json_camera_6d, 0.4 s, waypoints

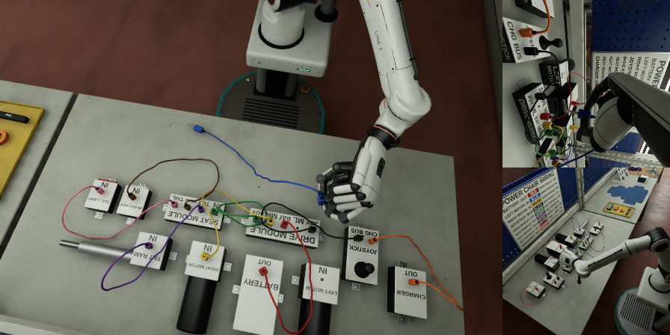R 165 81 764, -80 38 47, 11 86 -49, 3, tips 25 48 153, 27 82 156, 9 64 89, -14 61 79, -31 59 72. Base. Camera 1790, 1 -37 -93
{"arm": {"position": [0.165, 0.081, 0.764], "rotation": [0.593, 0.341, 0.730, 0.113, 0.862, -0.495], "gripper": 0.003, "thumb": [0.025, 0.048, 0.153], "index": [0.027, 0.082, 0.156], "middle": [0.009, 0.064, 0.089], "ring": [-0.014, 0.061, 0.079], "little": [-0.031, 0.059, 0.072]}, "base": [0.000, 0.000, 0.000]}

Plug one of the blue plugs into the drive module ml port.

{"arm": {"position": [0.131, 0.122, 0.794], "rotation": [0.491, 0.410, 0.769, 0.097, 0.851, -0.516], "gripper": 0.000, "thumb": [0.028, 0.064, 0.147], "index": [0.028, 0.066, 0.148], "middle": [0.009, 0.063, 0.089], "ring": [-0.015, 0.061, 0.079], "little": [-0.030, 0.059, 0.073]}, "base": [0.000, 0.000, 0.000]}
